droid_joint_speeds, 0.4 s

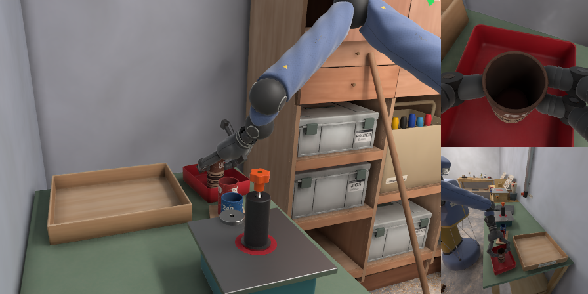R joints 132 39 -143 114 -75 -24 -66, 824 -475 868, 49 -53 -69, -74 -68 0, 45, tips 0 -35 160, 15 32 159, -15 32 160. Torso joints 467. Camera 727 656 1338, 7 -94 -34, -100 -8 2

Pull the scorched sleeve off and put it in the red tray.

[0.00, 0.00, 0.00, 0.00, 0.00, 0.00, 0.00, 0.69, 0.000, -0.049, 0.026, 0.000, 0.038, 0.012, 0.000, 0.044, 0.015, 0.000]
